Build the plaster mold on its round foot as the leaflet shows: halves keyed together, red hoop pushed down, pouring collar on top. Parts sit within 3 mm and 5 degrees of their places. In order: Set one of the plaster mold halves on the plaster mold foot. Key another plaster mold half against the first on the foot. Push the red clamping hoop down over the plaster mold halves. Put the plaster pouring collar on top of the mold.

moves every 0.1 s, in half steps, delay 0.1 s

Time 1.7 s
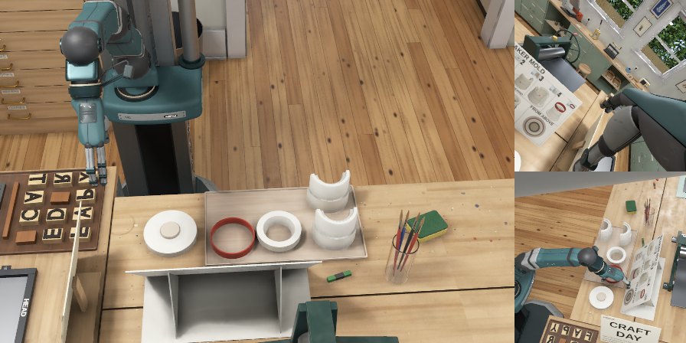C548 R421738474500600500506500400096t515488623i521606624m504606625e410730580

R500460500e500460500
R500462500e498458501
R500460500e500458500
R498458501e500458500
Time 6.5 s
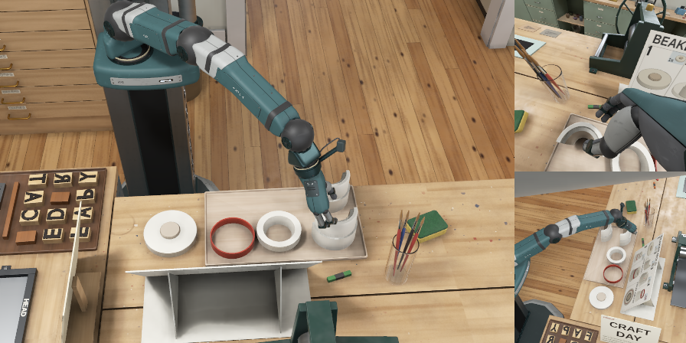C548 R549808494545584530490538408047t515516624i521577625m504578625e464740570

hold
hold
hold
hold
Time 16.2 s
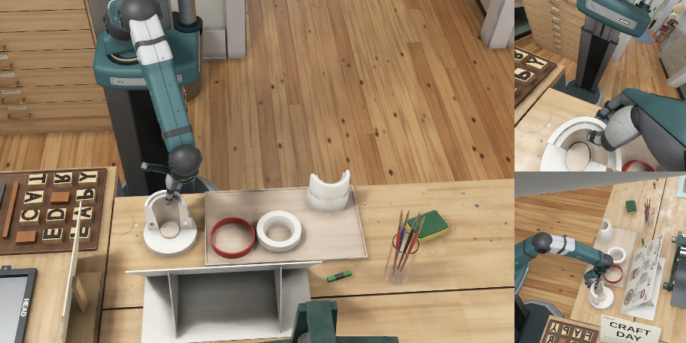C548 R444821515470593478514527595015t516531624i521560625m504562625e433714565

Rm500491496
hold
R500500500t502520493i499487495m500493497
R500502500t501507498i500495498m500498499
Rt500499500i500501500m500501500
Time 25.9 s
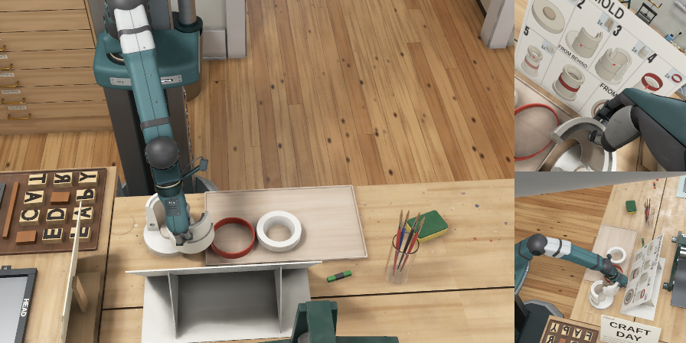C548 R455814483511595528502528404013t515532623i522560625m504560624e425708567

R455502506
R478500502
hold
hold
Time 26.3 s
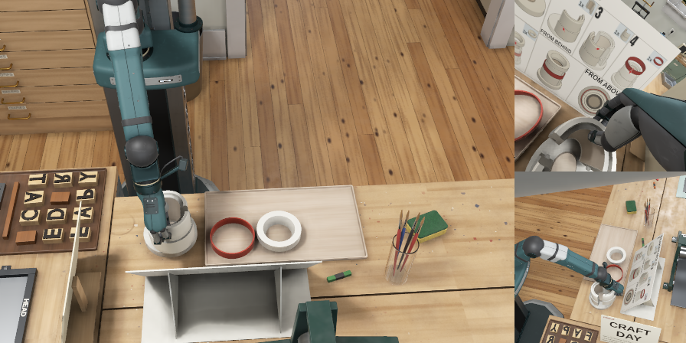C548 R444815484511596526499526403013t515532623i522560625m504560624e420706568

hold
R496502508498498501500
R494506515496496501500
R494508518493494501500
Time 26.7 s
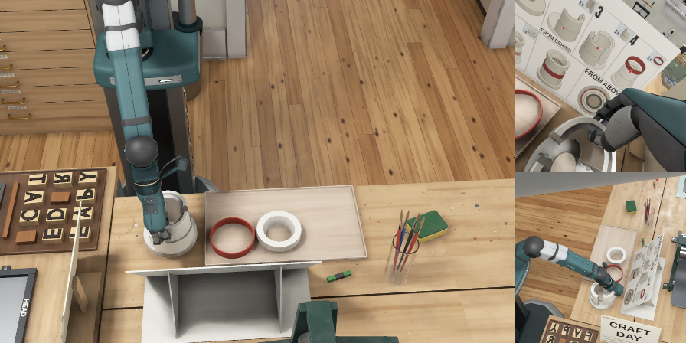C548 R444816484510596525500525403013t515532623i522560625m504560624e420705568

R496510517493494501500
R499510511496496501500
R501508507
hold
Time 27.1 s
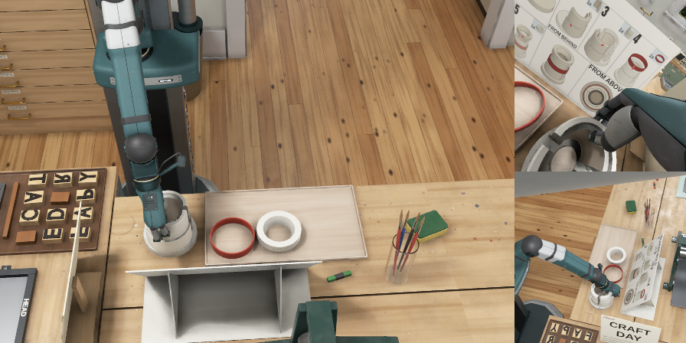C548 R443819488509597521503521402013t515532623i522560625m504560624e420704570

hold
hold
R500496500t505523491i498483493m500494498
R500492503
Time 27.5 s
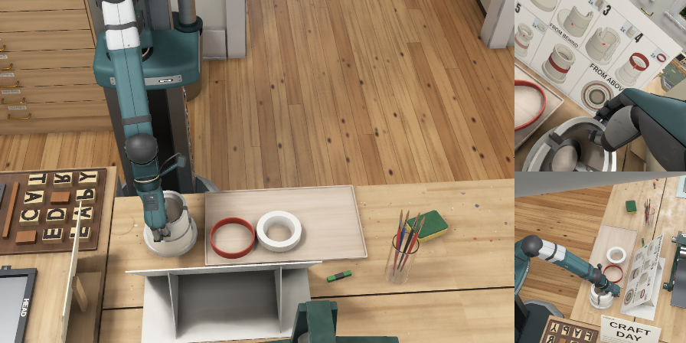C548 R443819488508597521504521402013t515532623i522560625m504560624e420704570

hold
R500494506
R499498508500500500500
R499500508
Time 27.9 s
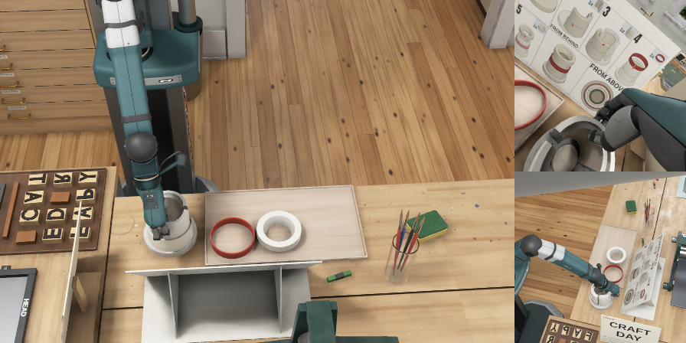C548 R443819489509597521504521402013t516532624i521560625m504559624e420703571

R499498508
R499496508
R499498508
R501498507
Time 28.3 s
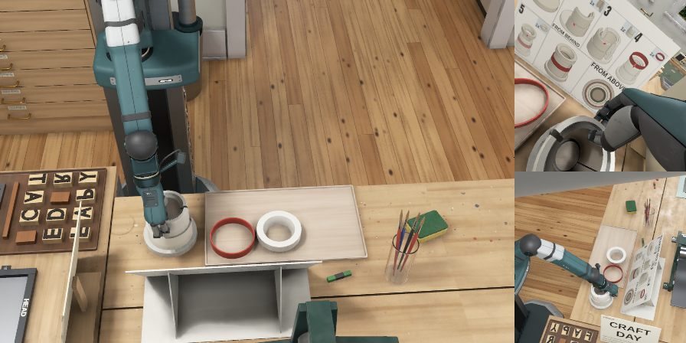C548 R442819490509597521504520402013t516532624i521560625m504559625e420702571

hold
R500496503
hold
hold
R500502500500500500500t503518494i499487495m500496498
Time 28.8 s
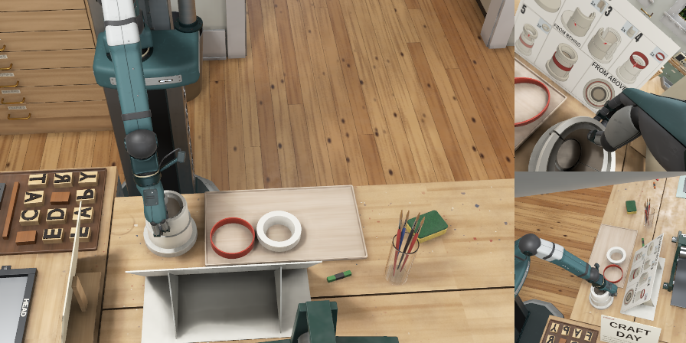C548 R443819491509597521504520402013t516532624i521560625m504560625e420702572

Rt501506499i500495499m500499500
Rt500499500i500501500m500501500
R501500502t500497500i500503500m500503500
Rt500495500i500505500m500505500
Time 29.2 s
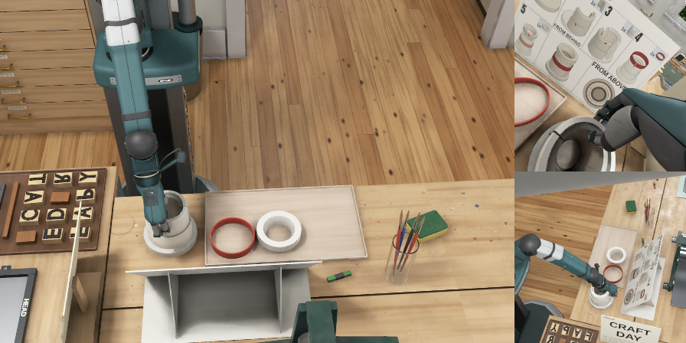C548 R443819491509598520504520402016t516530624i522561625m504561625e420702572

Rt500484500i500517500m500517500
Rt500486500
Rt500491500i500511500
hold
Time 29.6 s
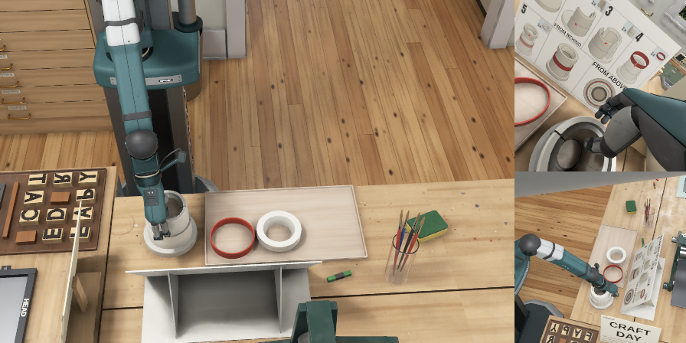C548 R443819491509597521504520402044t515517624i522577625m504576625e420702572

hold
R500484500
R500466500498498501500
R510440502497492503500
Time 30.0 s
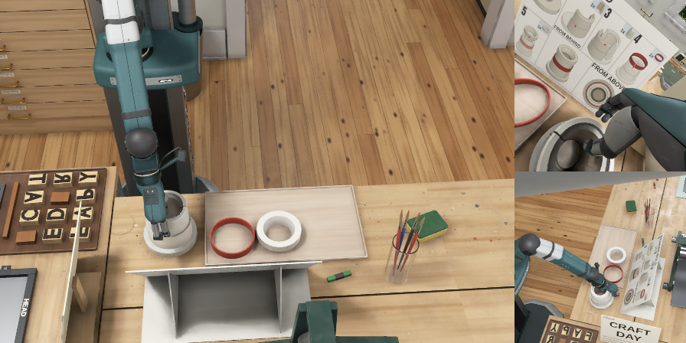C548 R443817491509598520504520402047t515516624i522578625m504578625e420701572

R525426505494482505500
R554446512486464509500
R581478518480446514500
R588504521476440518500
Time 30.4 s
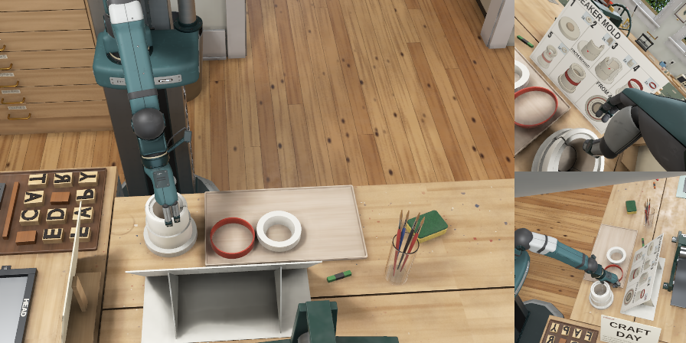C548 R451805493499599513523513404047t515516624i522578625m504578625e421696580

R582520520474440519500
R575534521473442520500
R572544521470442520500
R566556520467444520500
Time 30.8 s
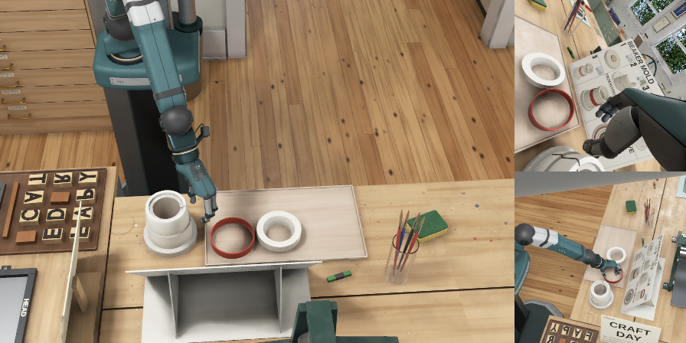C548 R467810496483598489563502423047t515516624i522578625m504578625e428697581

R562564518465446521500
R555574519467450520500
R548578517470458517500
R534562513479472512500
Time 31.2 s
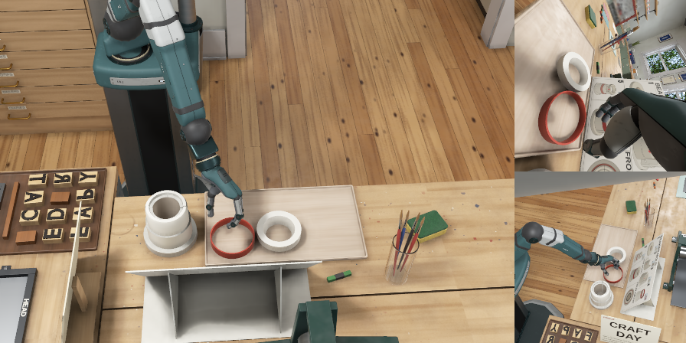C548 R479824498478588457588499453047t516516624i522578625m504578625e437704577

R519540507488484507500
R508520504494492502500
hold
hold
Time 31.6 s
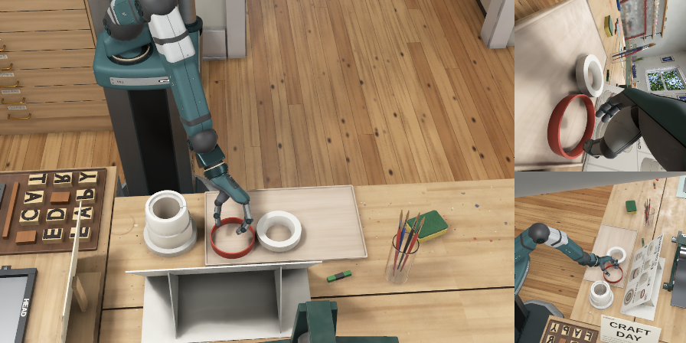C548 R483832499479583448593500463047t516516624i522578625m504578625e442710573

hold
R500512503t500506500i500494500m500495500
R500526503i500490500m500490500
R501542502i500495500
R500550503t499504500i500495500m500496500
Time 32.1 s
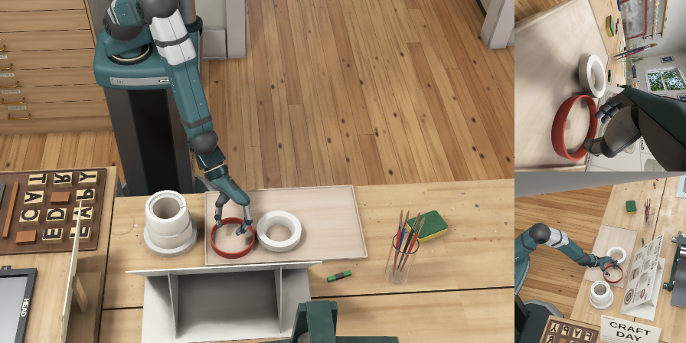C548 R483835499479583448593500463039t516520624i522573625m504574625e443712571

R500534513500498500500m500498500
R502514524500496500500t500503500
R504502530t500501500m501500500
R501500533500496500500t501509498i499493498m500497499
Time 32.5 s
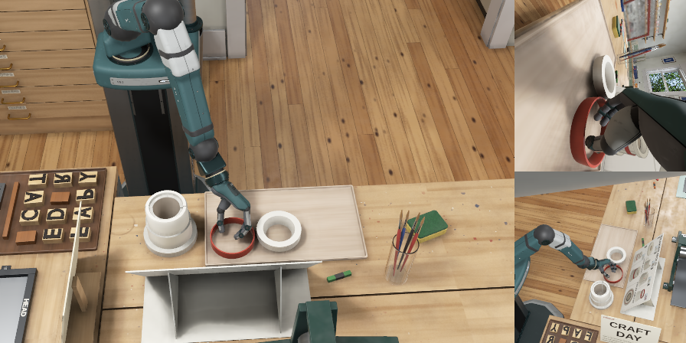C548 R484842502480583448593500464030t515523624i522568625m504569625e445717569

R501500541500496500500t500503499i499497499m500499500
R497500552500494500500t501509498i499494498m500497499
R495500559500494500500t501512497i500493498m500496499
R493500560500494500500t501508498i500496499m500497499
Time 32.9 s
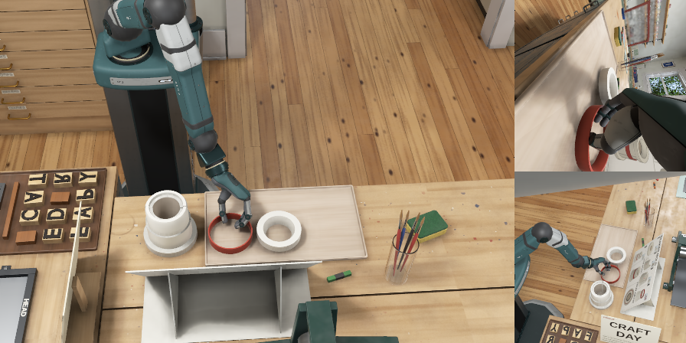C548 R484842511482583447595500468021t515529623i521564624m504567624e447714572

R493500558500494500500t500497501i500503501m500501501
R496494551500494500500t499489504i500509503m500504502
R502476522t499489503
R507468496
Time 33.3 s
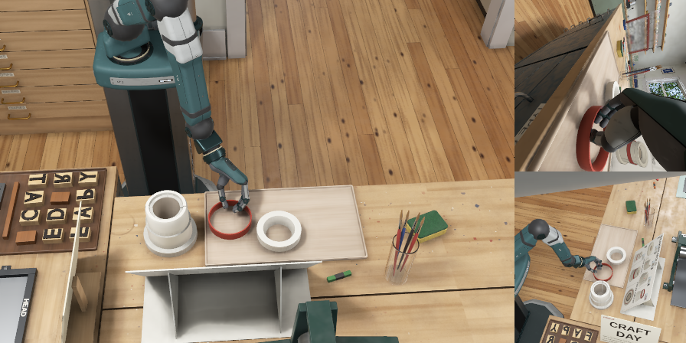C548 R483841524485583446596499472018t516532623i521563624m504566625e448711576

R505482491
hold
hold
R499492490
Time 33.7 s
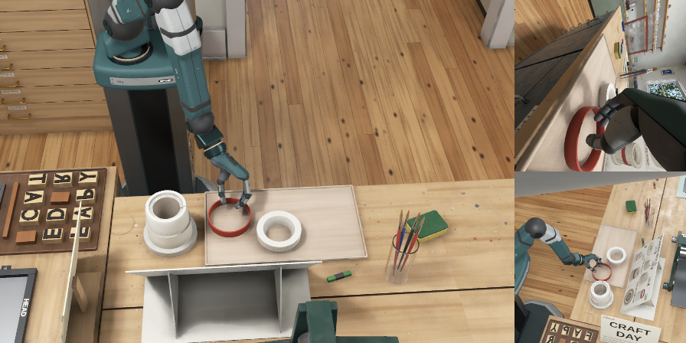C548 R484837523485583446596500473027t515526624i521568626m504568626e446708578

R500484482500502500500
R502482477
R500484479500502500500
R500490487
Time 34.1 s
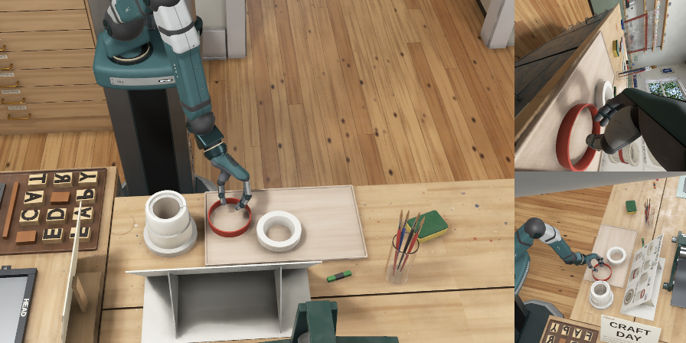C548 R484835520484583446596500472027t515526624i521568626m504568626e445707578

hold
R499498498
hold
hold
hold
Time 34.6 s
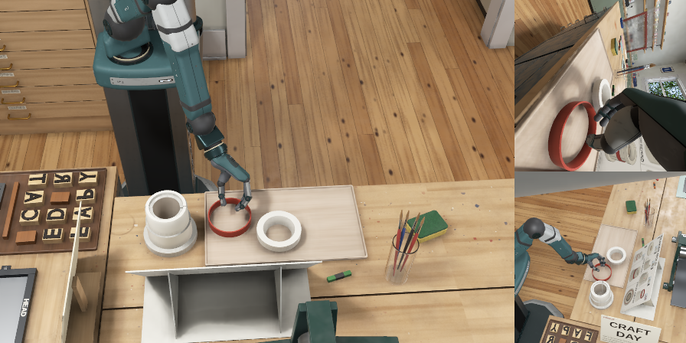C548 R484833518484582446596500471027t515526624i521568626m504568626e444706579

Rt500498501i501504500m500501500
Rt500484502i501520499m500511500
Rt498464498i501542493m500532497
Rt499451490i500549487m500549490
Rt499453481i499540484m500546486
